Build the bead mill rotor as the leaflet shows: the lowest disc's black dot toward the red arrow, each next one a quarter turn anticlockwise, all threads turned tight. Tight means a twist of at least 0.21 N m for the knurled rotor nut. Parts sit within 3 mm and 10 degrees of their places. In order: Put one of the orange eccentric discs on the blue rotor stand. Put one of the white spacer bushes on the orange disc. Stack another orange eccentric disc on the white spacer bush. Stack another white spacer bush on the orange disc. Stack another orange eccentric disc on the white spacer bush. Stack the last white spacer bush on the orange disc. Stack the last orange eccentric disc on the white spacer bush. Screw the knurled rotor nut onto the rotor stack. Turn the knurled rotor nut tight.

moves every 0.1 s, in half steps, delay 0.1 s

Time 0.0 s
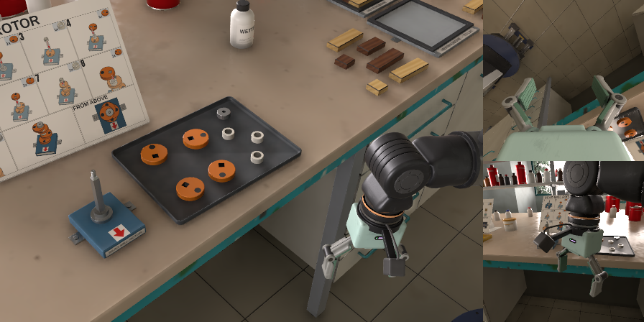C543 R559689384493599491401492490096e587635395

hold
B505500500
B517500500
B533500500
B547500500
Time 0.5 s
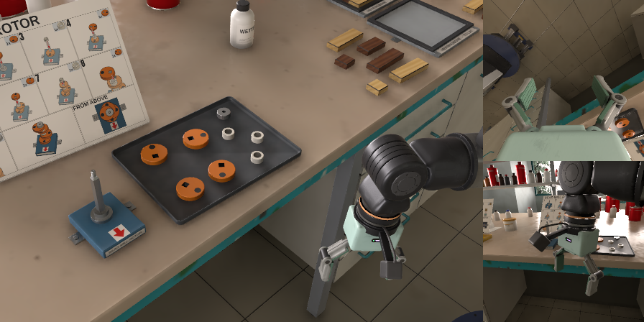C543 R557689381493599491401492490096e586635393

B553499500
B551499500
B543500500
B529500500
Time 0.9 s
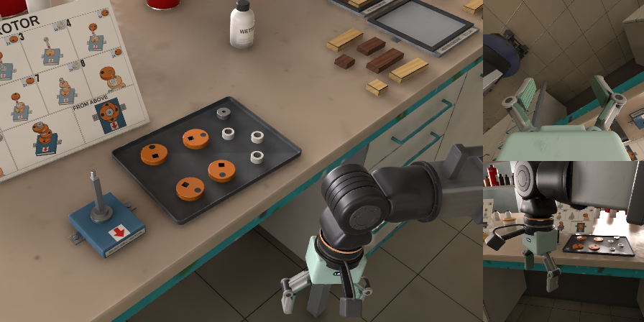C543 R540689366493599491401492490096e570635379

B512500500
hold
hold
hold
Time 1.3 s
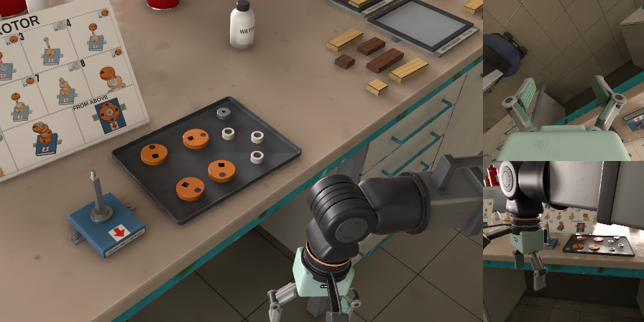C543 R537689363493599491401492490096e565635374

hold
hold
R496500509498504499480
R489498519496508499500
R479498541491518499500
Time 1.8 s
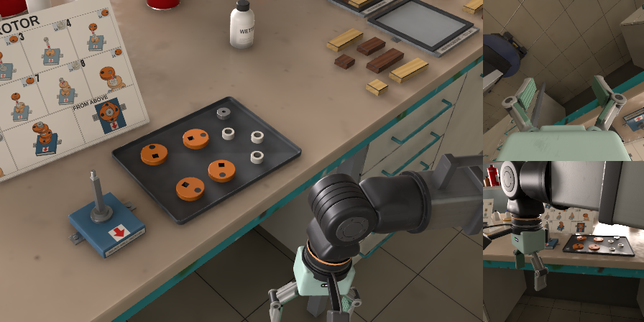C543 R537689363493599491401492490096e565635374

R468496561487524498500
R460496577484532499500
R453494587481536499500
R453494591481538499500
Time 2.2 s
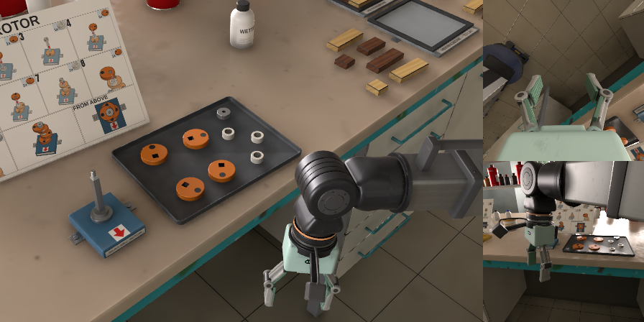C543 R532688373493599485400493504076e561635385

R450494594480538501500
R450494594479540503500
R450494594481540504500
R450494594482540505500
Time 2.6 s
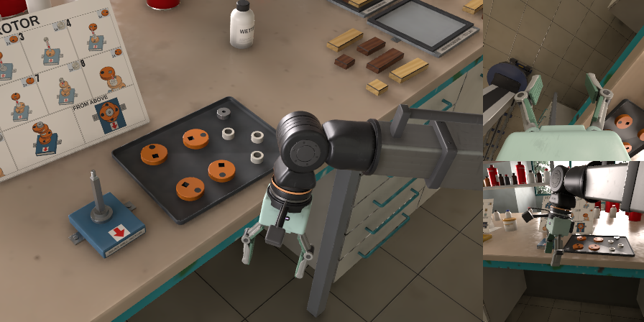C543 R523687389487596475404495528076e555635403

R450494594481538506500
R449492596482538509500
R449492596482538509500
R448492595483540510500
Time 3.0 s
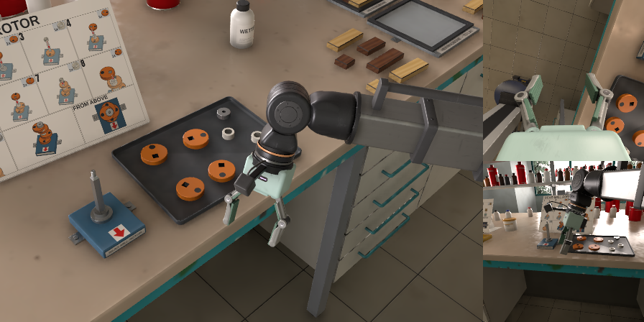C543 R514686406477592468414497551076e552636421

R448494595483540510500
R449494596484540513500
R449494596485538514500
R449494596485538514500
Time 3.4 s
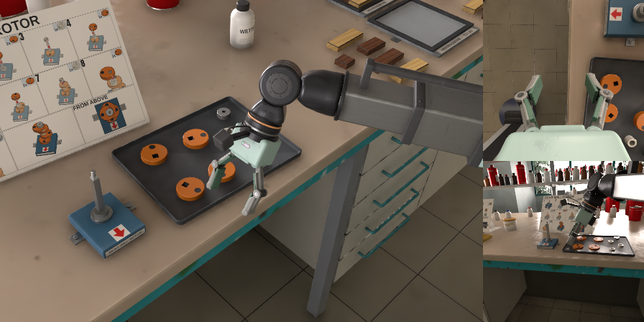C543 R505685423463586465429498571076e550637437

R449492596487538515500
R451494593487536515500
R457494582490534515500
R467496562495526511500
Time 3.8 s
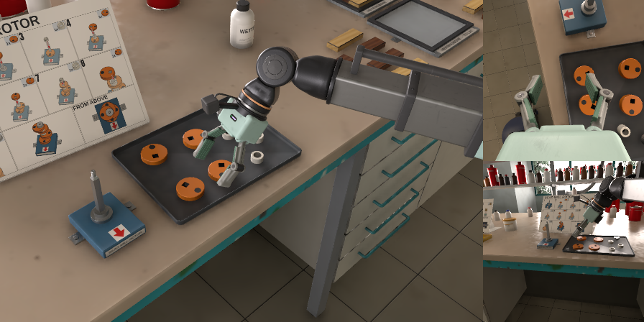C543 R496684440448579468448500585076e549640450

R478496543497518508500
hold
hold
R499500502
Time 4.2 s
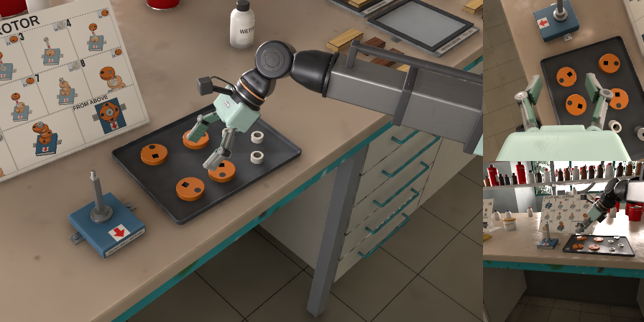C543 R492683449440575473459500591076e549641456

hold
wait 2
R497508498
R492520497
R486540495
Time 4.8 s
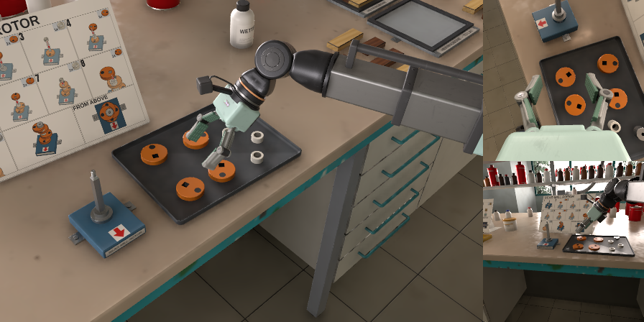C543 R491683450440575473459500591076e549641456

R482556495
R478568493
R478572493499500502500
R482566495
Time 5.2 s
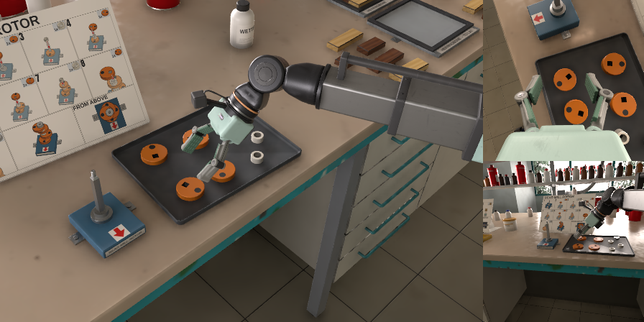C543 R488692449440575473459500591076e546649455

R489556498
R496542499
R500534500
R500520500
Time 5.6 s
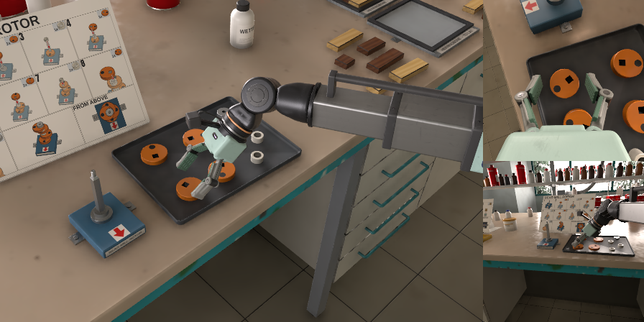C543 R486703448439575473459500591076e544658455

R500512500
hold
hold
R500502500500500500471
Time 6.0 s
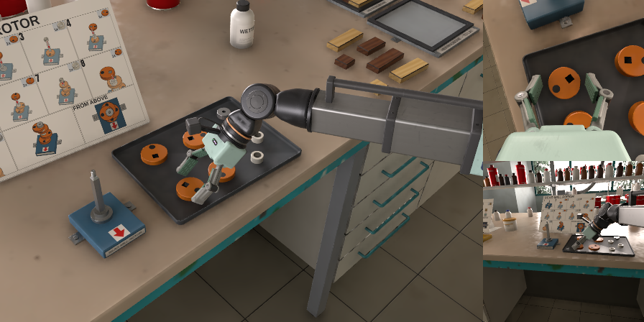C543 R486705448439575473459500591076e544661455

hold
R500500500
hold
hold
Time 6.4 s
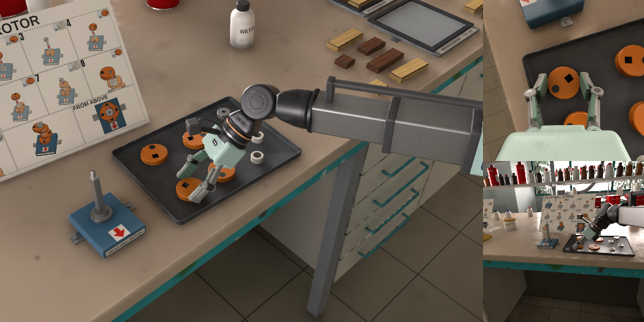C543 R486705448439575473459500591057e544661455

hold
R500498500500500500490
R500490500500502500500
R500476500
R495450497500506500500
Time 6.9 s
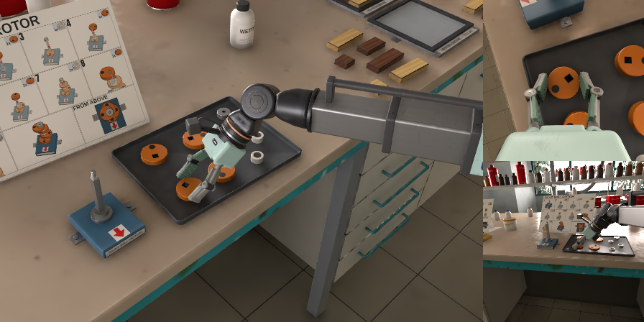C543 R486705448439575473459500591057e544660455

R488428492500510500500
R469412481500514500500
R451408469500514500500
R433410459500514500500
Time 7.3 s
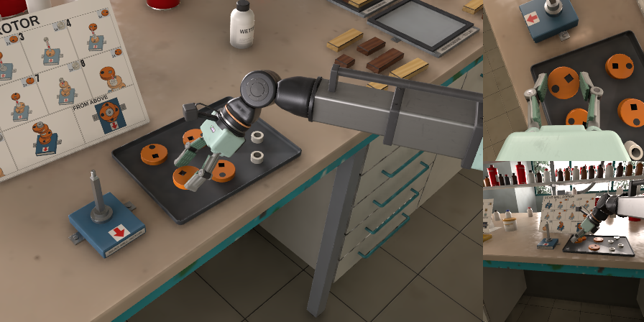C543 R484694447438575476464500593057e543651452

R427414455500514500500
R423418453500516500500
R422424452500516500500
R416436445499516502500
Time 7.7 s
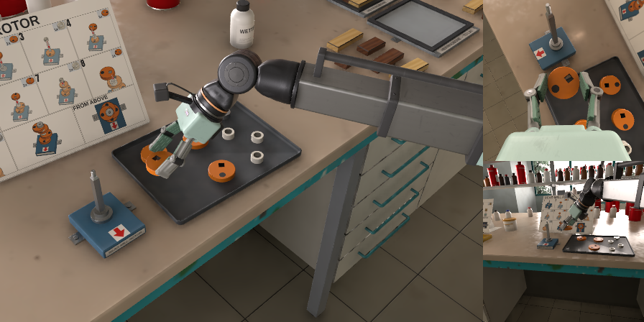C543 R472678439437575482473500596057e532637443

R411450442499514502500
R411470442500514500500
R418486449502512501500
R438496460502510501500
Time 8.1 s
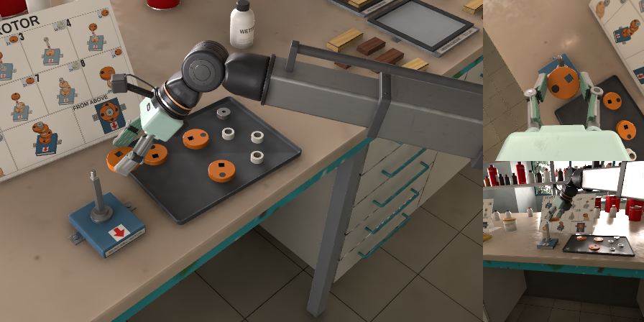C543 R456669429435575488482500598057e517629432

R459500475
R480500487
hold
hold
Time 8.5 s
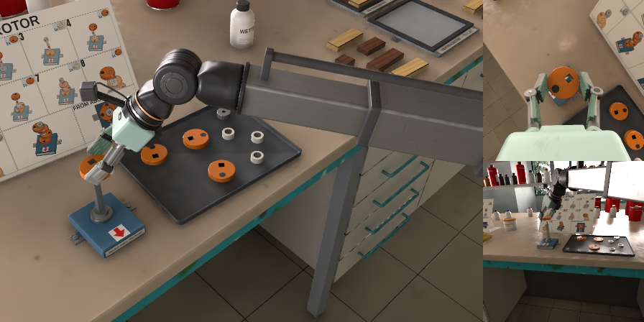C543 R447668424435575491486500599057e509628426

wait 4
R501500503
hold
hold
hold
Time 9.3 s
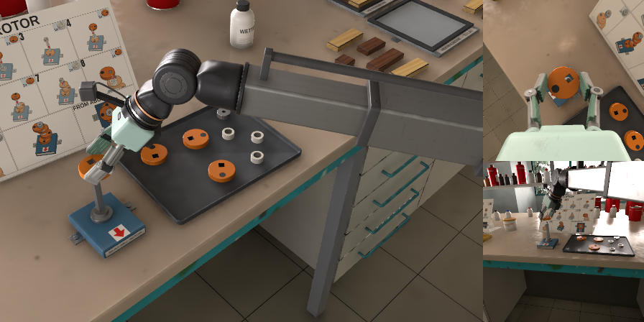C543 R447668424435575491486500599057e509628426

R501512498500502500500
R499524497
R499538497
R500548500
R500564500
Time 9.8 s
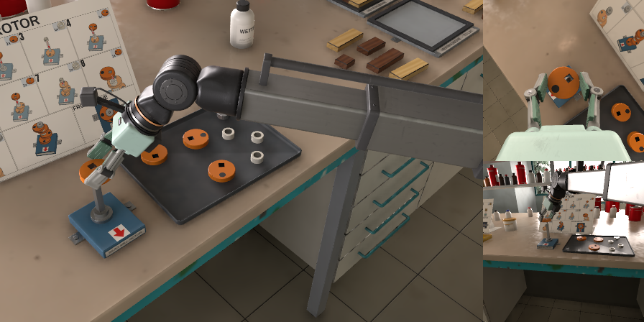C543 R447672424434575492487500599057e509631425

R500576500
R500588500
R500590500
R500576500
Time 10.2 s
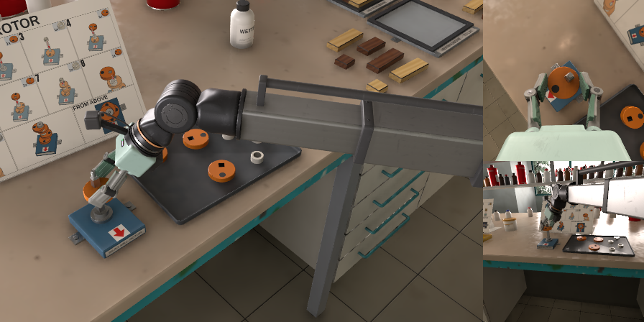C543 R447685424434575492487500599057e509643425

R500554500
R500530500
R500516500
hold
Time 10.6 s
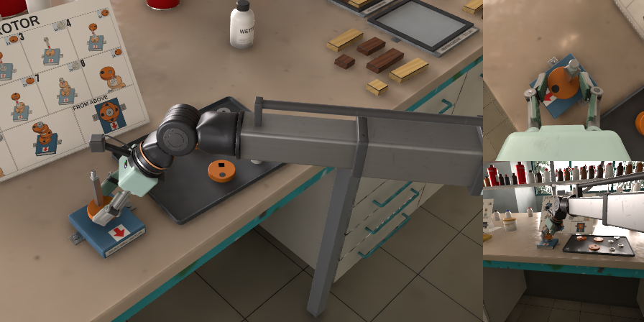C543 R447696424434575492487500599057e509652425

hold
hold
R501500498500500500515
hold
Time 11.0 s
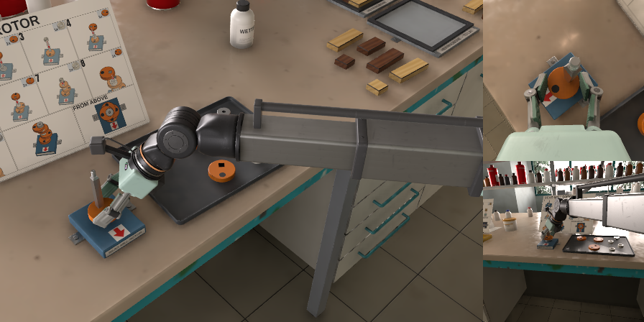C543 R447696424434575492487500599057e509653426

hold
hold
R506496502
R515490503
R534476506
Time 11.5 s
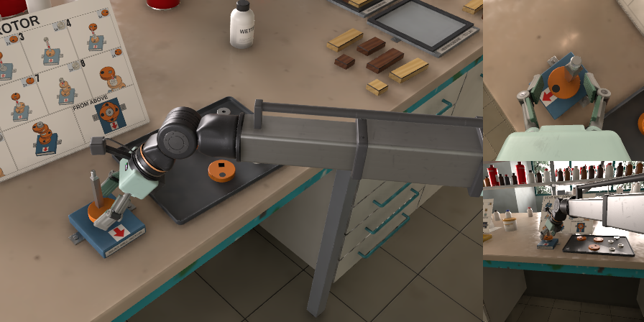C543 R447696424434575492487500599072e509653425

R557462512498498499500
R580458525498496499500
R596468544
R603486558501494498500
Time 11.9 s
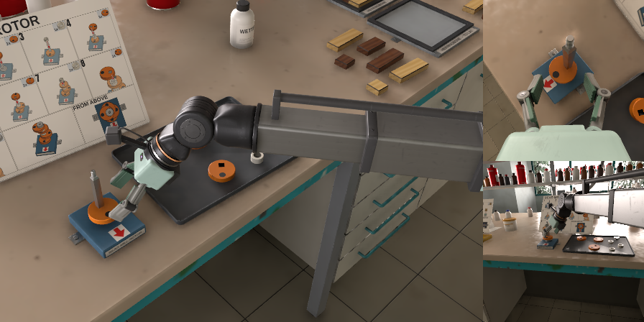C543 R454692425435575491486500599072e518648428

R604500571
R604508575501494498500
R604512578
R604512578499496497474
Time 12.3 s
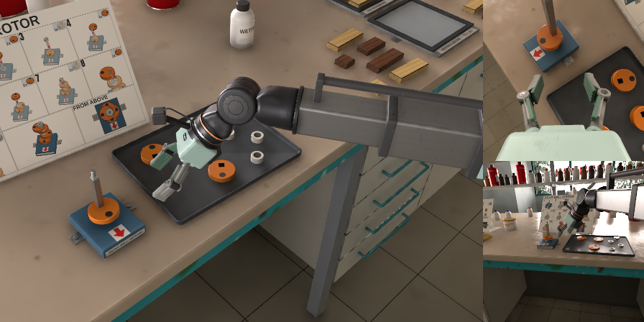C543 R475689437435576489483500599072e536647438

R603512577499496497500
R603512577499494497500
R604512575501494498500
R604510575501496498500
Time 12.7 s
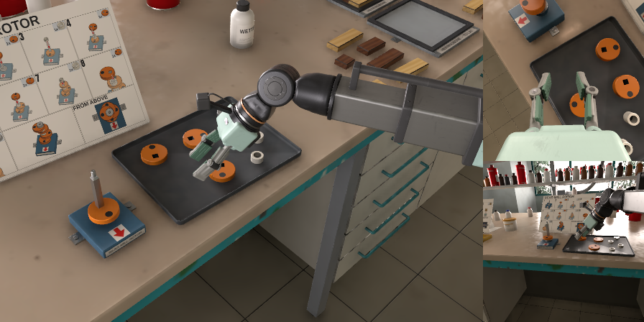C543 R493692451437576487480500598046e553648450

R604510575501496498500
R599510575501496498500
R593510570501496498500
R577510557501496498500
